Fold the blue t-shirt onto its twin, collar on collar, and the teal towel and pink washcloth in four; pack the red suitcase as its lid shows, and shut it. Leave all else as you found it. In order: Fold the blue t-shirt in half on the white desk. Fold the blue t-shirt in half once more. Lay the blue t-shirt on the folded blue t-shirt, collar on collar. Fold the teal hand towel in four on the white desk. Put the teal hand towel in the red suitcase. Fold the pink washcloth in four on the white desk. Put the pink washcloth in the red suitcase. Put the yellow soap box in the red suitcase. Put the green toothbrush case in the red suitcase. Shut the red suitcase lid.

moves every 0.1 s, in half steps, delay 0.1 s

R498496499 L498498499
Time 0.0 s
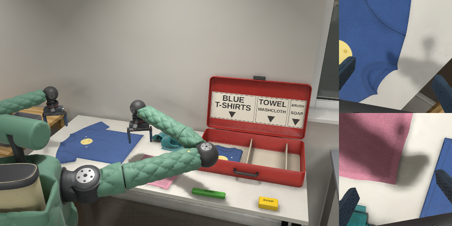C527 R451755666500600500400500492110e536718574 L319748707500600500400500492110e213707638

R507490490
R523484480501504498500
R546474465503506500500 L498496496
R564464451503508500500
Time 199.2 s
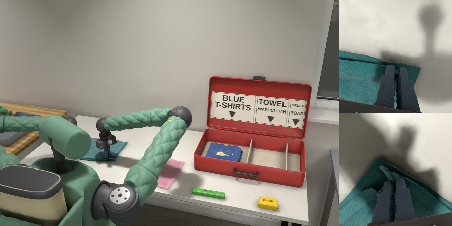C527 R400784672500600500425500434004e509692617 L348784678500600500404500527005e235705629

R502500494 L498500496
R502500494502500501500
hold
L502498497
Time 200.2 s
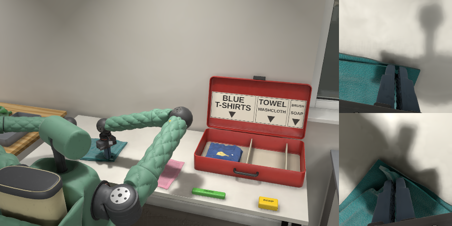C527 R401784671500600500425500433004e509692617 L348784678500600500404500527005e235705628

L501492498
R502494497
R502492497 L500492497
R501492498
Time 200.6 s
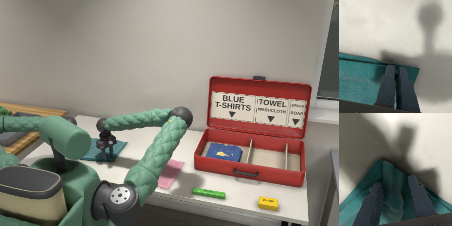C527 R401784671500600500425500433036e510692617 L348784678499600500404499527005e235705628

R500494497 L501492498
hold
R501496498
hold
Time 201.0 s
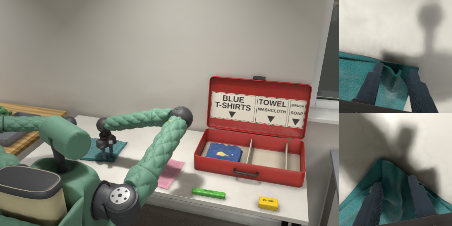C527 R401783671500600500425500433036e510692617 L348783678500600500404499527036e235705628

hold
hold
R500484497500506500504 L503482500500500500504e508488506
R497468498500514500500 L505468504
R490454497500520500500 L516456519
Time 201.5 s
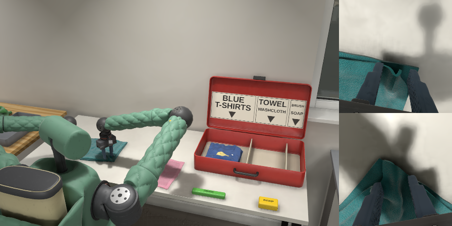C527 R401781671500600500424500436040e509690616 L348781678500600500404500527040e235703628

R484454498500522500504e479480504 L524456531498500499504
R482466501500526500500e475482506 L533466540
R482480501500530500500e476490509 L534478541
R480490500500532500500e474498511 L536488545
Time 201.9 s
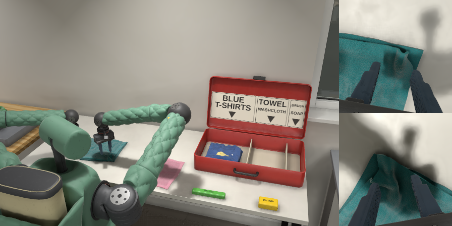C527 R397774672500600500414500450044e506685617 L353774685500600500404500527044e241698634

R476490499502532501500e470498513 L541490548
R473492500500532500500e468496513 L546492552
R473490500500532500500 L548490556
R473492500500532500500 L548492556
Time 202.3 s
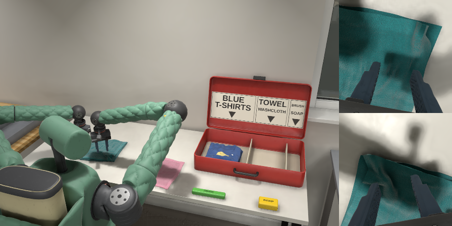C527 R392773672500600500404500471044e500682618 L362773696500600499404500527044e252695642

R472492501502532501500 L548492556e564492545
R472492501502530501500 L550492557e565492544
R473492500500532500500 L551490558e569494544
R473492500500532500500 L546492555e569496542
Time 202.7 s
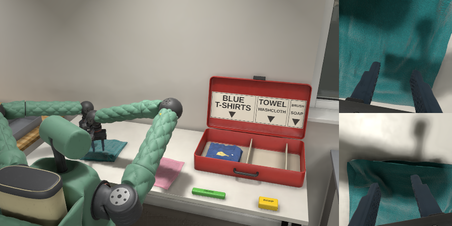C527 R386772673500600500400500493044e495680619 L372772708500600499404500527044e264692650

R474492501500532500500 L543494550
R476496499500530500500 L539496544
R477500500500530500500 L539498542
R475514504502522501500 L540512540
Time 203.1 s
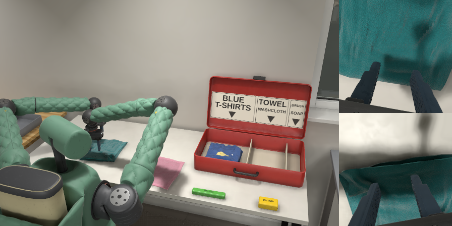C527 R381771673500600500401500516044e489678621 L380771719500600499404500527044e275692656

R471526506502514501500e463522520 L541528538e562518534
R474536505500508500500e464528521 L534534528
R480532503500506500500e471528518 L522530514
R490518500 L509518504
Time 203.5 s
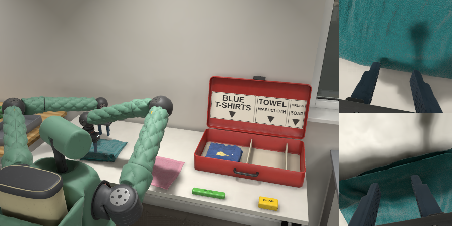C527 R375777675500600500403500526044e483681624 L388777726500600499404500527044e283694660

hold
L502494497
hold
hold
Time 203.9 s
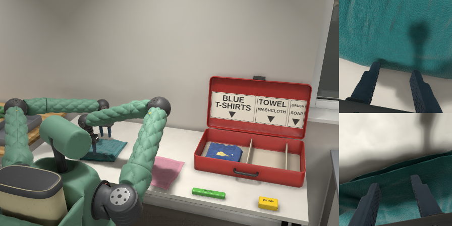C527 R374779675500600500404500527044e483681624 L389779726500600500404500527044e284694661

hold
R500498497
hold
hold
L501496498
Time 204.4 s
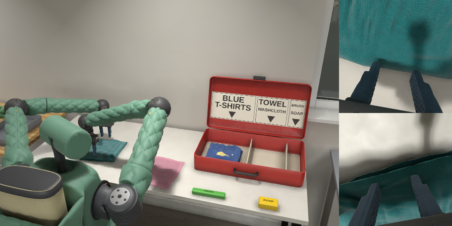C527 R374779675500600500404500527044e482681624 L389779727500600500404500527044e284694661

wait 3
R501502498500500500508 L501500496500498500508
R501506498 L499506494
R503512500 L499512494
R503516502500498500500 L499516494
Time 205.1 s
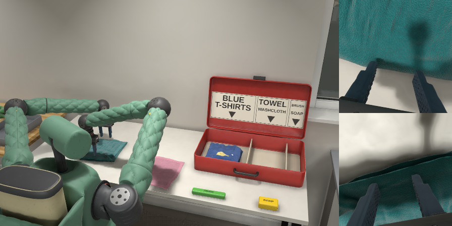C527 R374780675500600500404500527052e482682624 L388780726500600500403500526052e284695661

R505520504 L498518493502498501500
R505520504500498500500 L498518493
R504516501 L498514493
R503510500 L500510493
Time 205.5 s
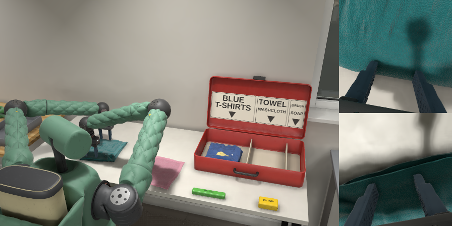C527 R375785676500600500403500525052e482685625 L388785725500600500403500525052e283697661

L501502496501498498500
hold
L500496497500500500500
hold
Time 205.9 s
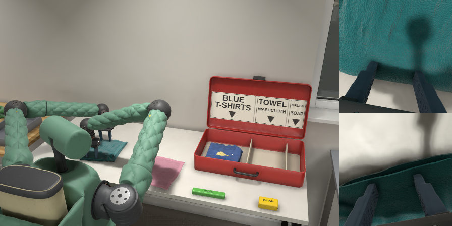C527 R375786676500600500403500525052e482686626 L388786725500600500403500524052e283697661

hold
L501496498
R501496498
L503496500
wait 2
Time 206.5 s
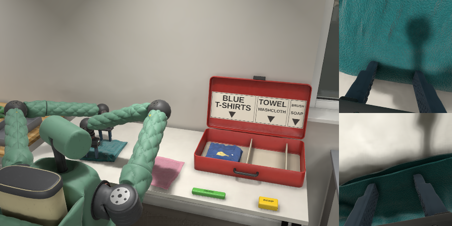C527 R375786676500600500403500525052e482686625 L388786725500600500403500525052e283697661

hold
R501498498 L500498497
R501502498 L500502497
R501504498 L501504498
R501504498 L501504498
R502504497 L501504498
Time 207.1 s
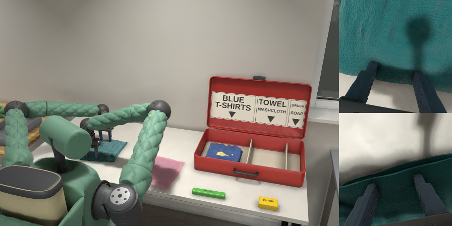C527 R375787677500600500403500525052e482687626 L388787725500600500403500525052e283698661

R502504497 L500504497
R501504498 L501504498
hold
R501504498500500500492 L500504497500500500492
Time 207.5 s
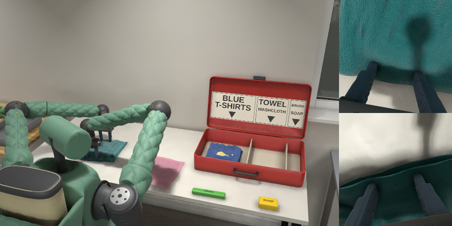C527 R375787677500600500403500525052e482687626 L388787725500600500403500525052e283698661

hold
hold
hold
R502504497500498500490 L501504498500500500492
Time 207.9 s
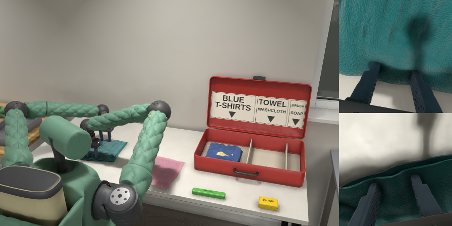C527 R375787677500600500403500525045e482687626 L388787725500600500403500525044e283698661

hold
R501504498500500500500
hold
R501504496500500500493 L501504498502500501491
hold
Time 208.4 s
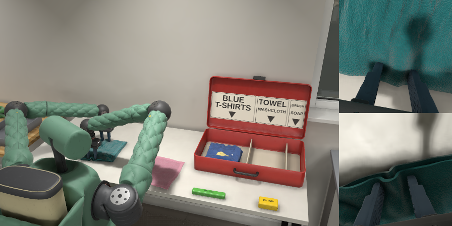C527 R375787677500600500403500525029e483687626 L388787725500600500403500525029e283698661

L501504496500500500500
hold
R500504497500500500491 L501504498500500500492
hold
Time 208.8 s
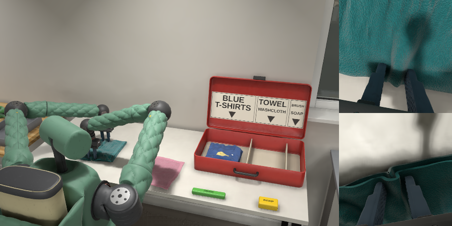C527 R375787677500600500403500525021e483687626 L388787725500600500403500525021e283698661

hold
R502504497 L500504497
R502504497500500500490 L500504497500500500490
R501504498500500500490 L500504497500500500490
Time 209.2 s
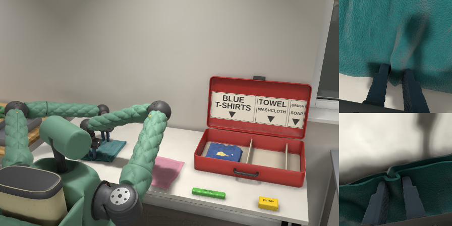C527 R376787677500600500403500525014e483687626 L388787725500600500403500525013e283698661

R500504497500500500493 L502504497500500500494
R500504497500500500493 L502504497500500500494
R501504496500500500494 L501504498500500500493
R501504496500500500494 L501504498500500500495
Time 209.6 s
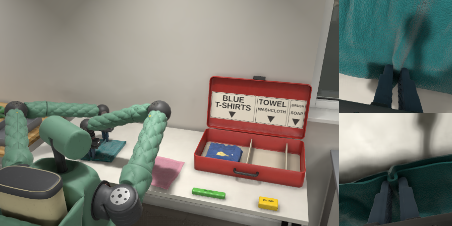C527 R375787677500600500403500525010e482687626 L388787725500600500403500525009e283698661

R500504497500500500495
R500504497499500502495
R501504496499500502495
hold
hold
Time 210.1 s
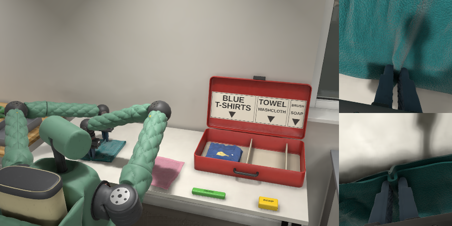C527 R375787677500600500403500525010e483687626 L388787725500600500403500525008e283698662

hold
R501490496 L502490497
R501474496 L502474497
R500454497 L502452497
R502438497e499482494 L500436497e504482498
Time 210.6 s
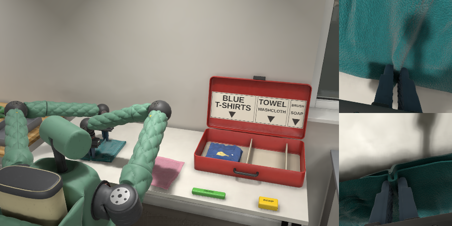C527 R375784677500600500403500525009e483686625 L388785725500600500403500525008e283697661

R502430497e499476492 L501428496e507478498
R502428497 L501428496e508480499
R501432498 L501430498e510484500
R503430500 L504430501e513480500
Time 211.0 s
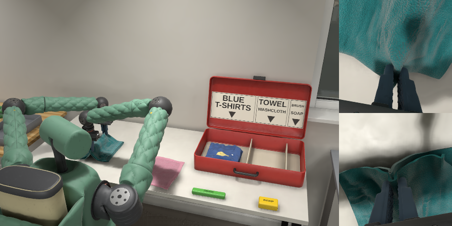C527 R376770676500600500403500525009e485678622 L388771725500600500403500525008e282691659

R504434498 L506432499
R507432498 L508432499
R508432499 L511432498
R514432501e504482491 L514432501
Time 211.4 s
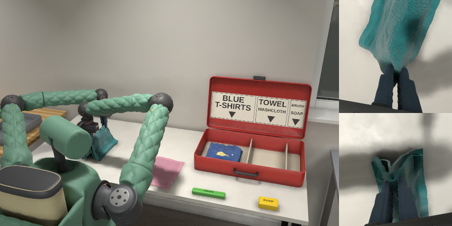C527 R376757677500600500403500525009e486672619 L389757725500600500403500525008e283686658

R525438504 L526438502
R536444505 L538446503e548482513
R548456506 L548454506500502500500e558482516
R554462508 L557460508
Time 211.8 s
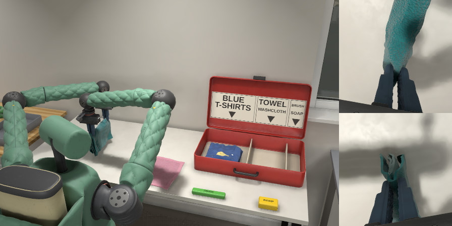C527 R382745678500600500403500525009e491668615 L395745726500600500403500525008e289680658

R557470508501502498500 L560468507
R558472509 L561474508502502501500
R558476509500502500500e533506490 L561474508
R561476508500502500500e534506488 L564476508501504498500
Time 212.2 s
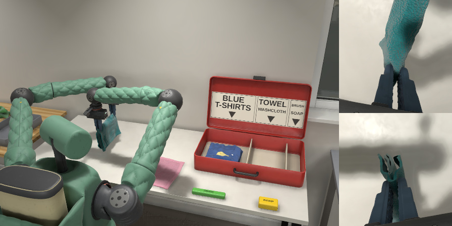C527 R393739680500600500403500526009e500666611 L407740729500600500403500526008e301678661

R561478508e531506488 L565476506
R561478508500502500500 L565478506
R560478510500504500500 L564478508502502501500
R560480507 L563480510e579504514
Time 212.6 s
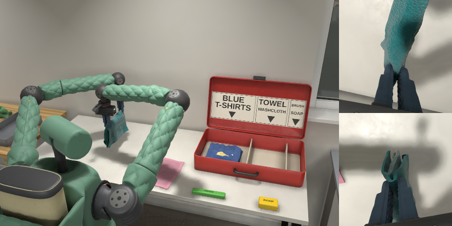C527 R406735683500600500404500528009e508666606 L420735731501600500404500527008e313677664

R560480507 L563480510500502500500e583504512
R561480508500502500500 L564480508500502500500e582508511
R560480510 L562482507e580514510
R560480510500502500500 L564480508503504500500e584510508
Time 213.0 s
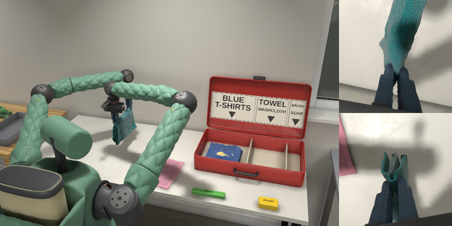C527 R419732685500600500404500529009e515666602 L433732733500600500404500529008e327676665

R560482507 L562480507
R561478508501504498500 L564478508
R558480509e523508490 L564480508500502500500
R558480509e520508490 L562480507
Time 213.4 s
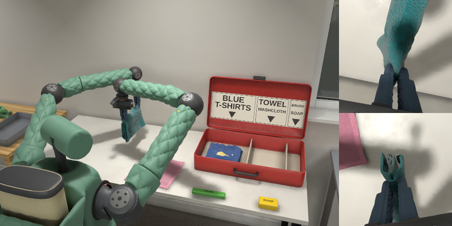C527 R431728687500600500405500531009e522666598 L446728735500600500405500530008e342676665

R548484506e516512495 L551484506
R536486505500502500500e513516500 L536488505
R516492502e502512507 L517490500
L504494498500502500500
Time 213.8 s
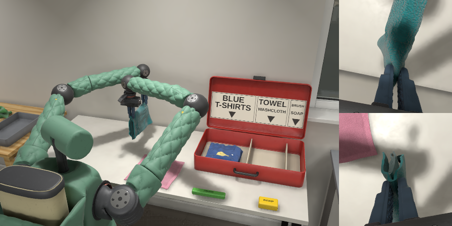C527 R440726689500600500405500531009e525666595 L456726737500600500405500531008e351676664

hold
R497496498
hold
hold
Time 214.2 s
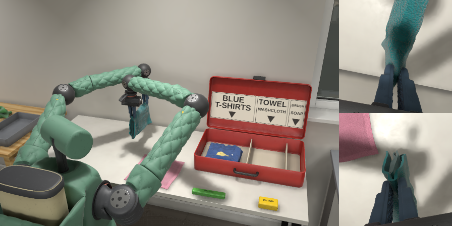C527 R440726689500600500405500531009e525666595 L456726737500600500405500532008e351676664

hold
hold
R497498498 L497498498
hold
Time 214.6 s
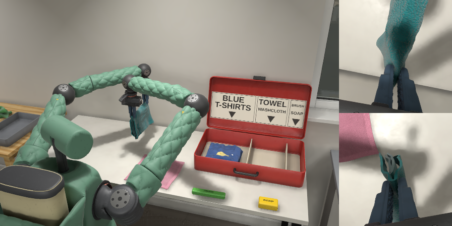C527 R440726689500600500405500531009e525666595 L456726737500600500405500532008e351676664

hold
hold
hold
hold
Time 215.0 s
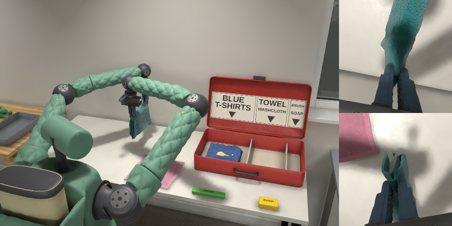C527 R440726689500600500405500531009e525666595 L456726737500600500405500531008e351676664

hold
hold
hold
hold
